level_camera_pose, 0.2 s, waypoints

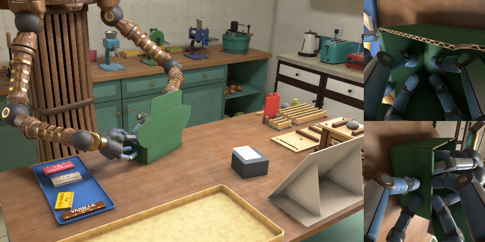R -201 732 1431, 58 42 69, 73 -64 -23, 34, tips 0 -25 178, 28 1 178, 2 28 179, -25 2 178. L -168 771 1468, -43 72 -54, -23 49 84, 37, tips 0 28 179, 29 1 179, 1 -28 178, -28 0 179. Base. Camera 807, 1 39 92, 100 -2 0
R450683608558542569573436477034t500500500i500500500m500500500r500500500 L458693617457572446477549584037t500500500i500500500m500500500r500500500 B500500500

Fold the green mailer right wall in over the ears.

R451686611557542571574436479022t500498501i492494497m493490496r505509499 L456695616457573447478548585045i514493505m511491503r500500499
